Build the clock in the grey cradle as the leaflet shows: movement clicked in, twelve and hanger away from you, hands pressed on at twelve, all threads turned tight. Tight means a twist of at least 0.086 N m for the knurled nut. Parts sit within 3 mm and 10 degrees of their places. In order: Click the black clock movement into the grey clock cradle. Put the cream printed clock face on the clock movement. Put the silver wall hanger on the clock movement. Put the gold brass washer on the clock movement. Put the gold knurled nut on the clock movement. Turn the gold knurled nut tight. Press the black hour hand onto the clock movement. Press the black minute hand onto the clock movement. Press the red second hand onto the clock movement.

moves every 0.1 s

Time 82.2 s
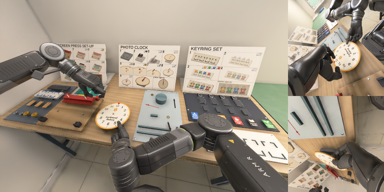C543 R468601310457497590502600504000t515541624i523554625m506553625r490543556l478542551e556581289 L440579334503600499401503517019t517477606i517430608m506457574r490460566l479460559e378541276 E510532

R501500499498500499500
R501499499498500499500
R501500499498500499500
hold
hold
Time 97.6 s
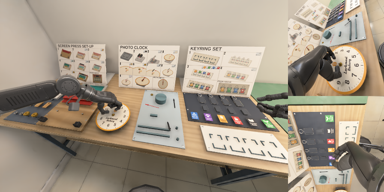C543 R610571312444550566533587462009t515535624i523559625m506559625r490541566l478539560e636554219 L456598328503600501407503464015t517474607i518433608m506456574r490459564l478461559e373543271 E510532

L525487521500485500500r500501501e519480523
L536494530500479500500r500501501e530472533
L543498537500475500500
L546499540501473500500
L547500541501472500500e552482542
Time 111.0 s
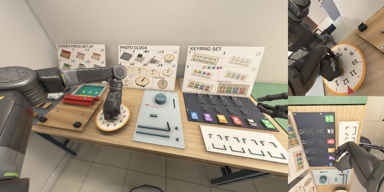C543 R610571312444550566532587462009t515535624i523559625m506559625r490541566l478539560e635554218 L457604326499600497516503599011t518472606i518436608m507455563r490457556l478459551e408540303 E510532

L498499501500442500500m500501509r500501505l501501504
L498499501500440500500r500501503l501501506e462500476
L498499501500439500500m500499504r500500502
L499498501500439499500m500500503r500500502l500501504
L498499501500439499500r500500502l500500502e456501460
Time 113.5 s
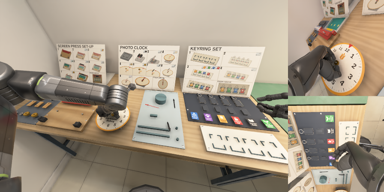C543 R610571312444550566532587462009t515535624i523559625m506559625r490541566l478539560e635554218 L455604326498600502588503452012t517473606i517433608m507457574r490460566l479461560e405533300 E510532

L499499498499473501500
L499499499499488500500
hold
hold
hold
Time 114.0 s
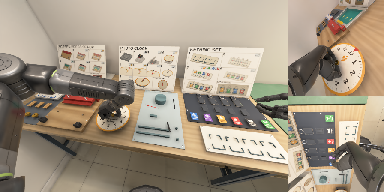C543 R610572313444550566533587462009t515535624i523559625m506559625r490541566l478539560e635554218 L455604326497600501597503475012t517473606i517433608m507457574r490460566l479461560e411531302 E510532

Lt500495500i500505500
L499499499500501500500
hold
L498499499500501500500i500505500
L498499500500502500500t500499500i500505500
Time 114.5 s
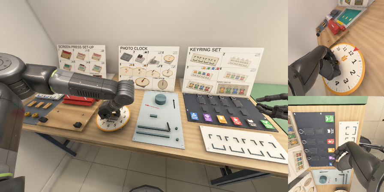C543 R610572313444550566532587462009t515535624i523559625m506559625r490541566l478539560e635554218 L455604326497600501596503474005t517468607i518439608m507457574r490460566l479461560e410531302 E510532

L499500500500503500500t500502500
L499500500500509500500t501499498i501502498m500500499r500500499l500500499
L499500500500519500500t501498498i501503498m500500498r500499498l500500498e492494494
L498500500500536500500t501496499i501504498m500500497r500500497l500500497
L498500500500550499500t500497499m500500497r500500497
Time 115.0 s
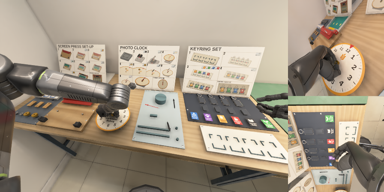C543 R610571312444550566532587462009t515535624i523559625m506559625r490541566l478539560e635554218 L455604326497600501582503443004t518468606i518440608m507457572r490460564l479461557e406528299 E510532

L498500501500558499500t500496499i501505498m500500497r500500497l500499498e455504471
L498500501500560499500i501506497m500500497l500499498
L499500501500561500500t500495498m500500497r500499498e442525457
L499500501500560500500i501507497r500499498l500499498
L499500501501556499500t500494497i501508496m500499498r500499498
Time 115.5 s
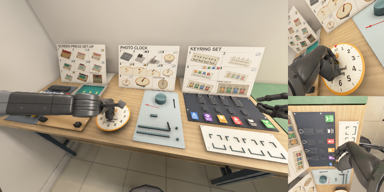C543 R611571312444550566532587462009t515535624i523559625m506559625r490541566l478539560e636554218 L455604327499600502497502400004t518467606i518440608m507457568r490459560l478459555e382536282 E510532

L500500500501551499500
L500500500500546499500t500492497i502509496m500499498r500499498l501500498e479514470
L500500500500542499500
L500500500500540499500t500491496i502511495m500500497r500499498l500499498
L500501500500539499500
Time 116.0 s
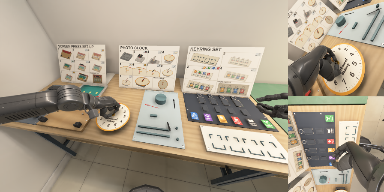C543 R611571313444550566533587462009t515535624i523559625m506559625r490541566l478539560e636554218 L456604327501600502431502428004t518467606i518440608m507456565r490458558l478459552e372543269 E510532

L500501500500539499500e499510503
Re500502500 L500500500500539499500m500499499r500499498l500500499e502515508
L500500500500540499500e506518514
L501500500500544500500e511516521
L501500499500549500500
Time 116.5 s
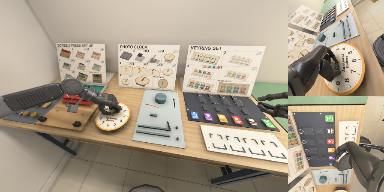C543 R610571312444550566533587462009t515535624i523559625m506559625r490541566l478539560e635554219 L456604327502600501401502489005t518467607i518441608m507455563r490457556l478458551e374549273 E510532

L501500499499554499500
L501500499499559499500
L501500498499561500500
L501500498500561500500e542500542
L501500498499561500500e544495538
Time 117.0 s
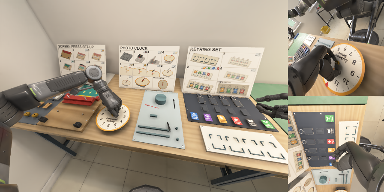C543 R610571313444550566533587462009t515535624i523559625m506559625r490541566l478539560e635554218 L457604327502600499435502576005t518467607i518440609m507455563r490457556l478458551e389551292 E510532

L500500497499561500500
L500500497499561501500e543494529
L500500497500561501500e540487523
L499500498500554501500e534477516
L499500498500545501500e529470510
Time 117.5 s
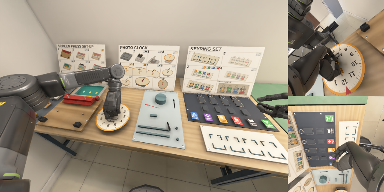C543 R610571312444550566533587462009t515535624i523559625m506559625r490541566l478539560e635554218 L456604326500600498525502597005t518467607i518440608m507455563r490457556l478458551e407545303 E510532

L499500498500528501500
L499500499499513501500e512487503
hold
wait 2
Lt500495498i501506497
L500500499500499500500t500499500i500501500
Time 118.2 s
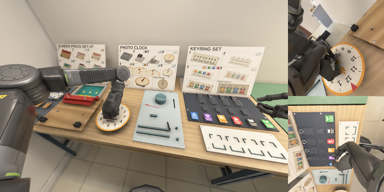C543 R610571312444550566532587462009t515535624i523559625m506559625r490541566l478539560e635554218 L456604326499600497542503591005t518467607i518440609m507455563r490457556l478458551e412539305 E510532

Lt500501500i500499500
L500500499500497500500t500502500i500498500
L500500499500490501500t500503501i500497500
L499500499500480501500t500503500i500497500
L499499500500464500500t499504500i499495500m500501503r500502502l500501502
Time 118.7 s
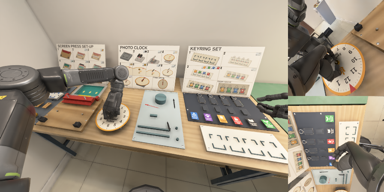C543 R610571312444550566532587462009t515535624i523559625m506559625r490541566l478539560e635554218 L456604326499600497530503595009t518470607i518437609m507455563r490457556l478458551e410540304 E510532

L499499501500450500500t499502499i499496499m500501506r500501504l500501503e474503487
L499499501500441500500r500503505l501502506
L498499501500439500500m499500506r500501506l501501504
L498498501500439500500m499500505l500500503e457503470
L498498501500439500500m500501505r500500504l500500502
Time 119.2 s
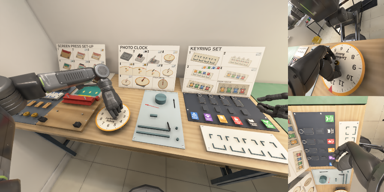C543 R610571312444550566532587462009t515535624i523559625m506559625r490541566l478539560e635554218 L457604326501600497442503581013t517472606i517433608m506456571r490460563l478460557e394542295 E510532

L498498501500439500500m500500502e458498461
L498499500501440499500m500500501r500500502
L498499500501443499500m500500501l500500501
Re500500502 L498499499501445499500i500501500e472500462
L498499499500450500500
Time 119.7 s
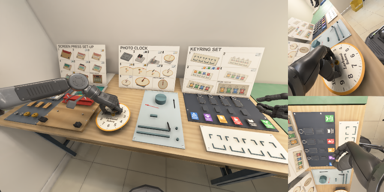C543 R611571312444550566533587462009t515535624i523559625m506559625r490541566l478539560e636554218 L456604328502600500400502497012t517472606i517433608m506457574r490460565l478460559e377542277 E510532

L499499498501457500500l501501501
L499499498500461500500
L500499498500462499500e491506487
L499499498500462499500e494512493
Re500500499 L499500499500462500500e497514499
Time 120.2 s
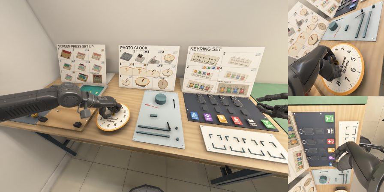C543 R611571312444550566533587462009t515535624i523559625m506559625r490541566l478539560e635554218 L456604327502600501424502435012t517472606i517434608m506457574r490460566l479461559e372544268 E510532

Re500499498 L498499499501460501500e502511506
L499499499501455501500
L499498499501451500500
L500498499501446500500
L499499499500442500500
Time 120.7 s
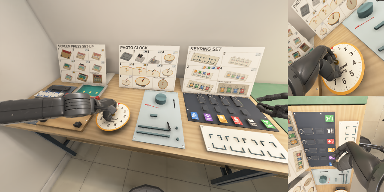C543 R611571312444550566533587462009t515535624i523559625m506559625r490541566l478539560e636553218 L455604327501600503491503400012t517472606i517434608m506457574r490460566l479461559e377544277 E510532

L500499499500440501500e548484553
Re500503501 L500499498500438501500
L501499497499438502500e559481545
L500500497499440502500e557470533
R499497499500500500500 L500498498499447502500e551466522
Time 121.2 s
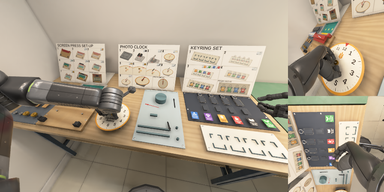C543 R610571312444550566533587462009t515535624i523559625m506559625r490541566l478539560e635554218 L455604326499600502579502438012t517472606i517434608m506457574r490460566l479461559e401536298 E510532

Re500498499 L499497498500457502500e539470512
L499498498499473501500
L499498499500488500500e511492502
hold
hold
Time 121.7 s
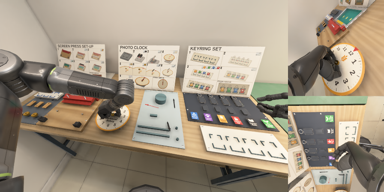C543 R610571312444550566532587462009t515535624i523559625m506559625r490541566l478539560e635554218 L455604326497600501597503475012t517472606i517434608m506457574r490460566l479461559e411528301 E510532

hold
Lt501495500i501505500
hold
L498500500500501500500t500496500i500505500
Lt500498500i500505500
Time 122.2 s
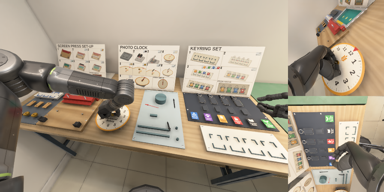C543 R610571312444550566532587462009t515535624i523559625m506559625r490541566l478539560e635554218 L455604326497600501596503474005t518468606i518439608m506457574r490460566l479461559e411528301 E510532

R499499499 L498499499500501500500t499500500i501505500
L499499499500503500500t500502500i500501500
L499500499500510500500t500498499i500503498m500500499r500500499l500500499
L499500500500519500500m500500497r500500498l500499498
L498500500500535500500t501496499i501505498r500500497l500500498e480496488
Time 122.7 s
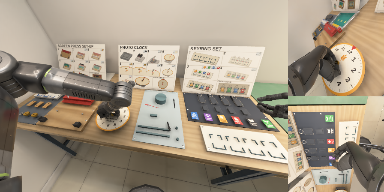C543 R610571312444550566532587462009t515535624i523559625m506559625r490541566l478539560e635554218 L455604326497600501590503457004t518468606i518440608m506457573r490460564l479461558e409528300 E510532

L498500501500550499500t500497499m500500497l500500498
L498500501500558499500m500500497r500499498l500500498e455502471
L499500501500560499500l500499498e443518464
L499500501500561500500
L499501501500561500500
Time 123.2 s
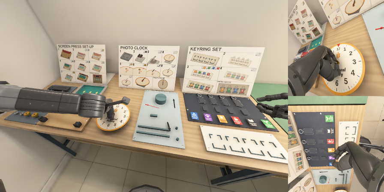C543 R611571312444550566532587462009t515535624i523559625m506559625r490541566l478539560e636554218 L455604327499600502516502401004t518468606i518440608m506457569r490459562l479460555e387533286 E510532

L500500500501556500500
L500501500500552499500
L500501500500547499500e479514470
L500501500500543499500
L501500500500539499500
